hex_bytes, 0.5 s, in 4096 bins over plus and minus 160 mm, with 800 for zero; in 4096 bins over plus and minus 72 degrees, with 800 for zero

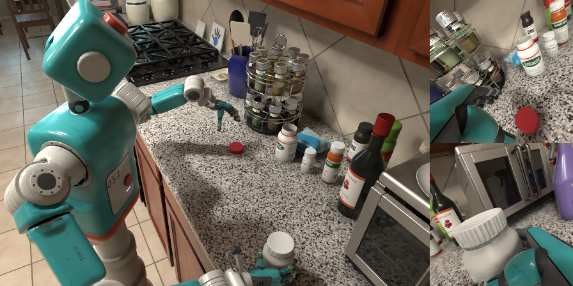R 135 612 396, 45 23 86, 89 -3 -46, 62, tips 10 -5 82, 14 68 82, 2 66 83, -9 67 80, -19 65 70. L 43 562 835, 24 94 -25, -81 5 -58, 63, tips 10 7 81, 14 -70 82, 3 -70 82, -8 -70 80, -19 -68 68. Camera 674, 0 61 79, 100 0 0

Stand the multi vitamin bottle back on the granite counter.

8008008008008008004008008008007FD80C80A80080080080081A7FB8057F4801731777A068FA8264C5000800800800800800800800800800800800800800800800
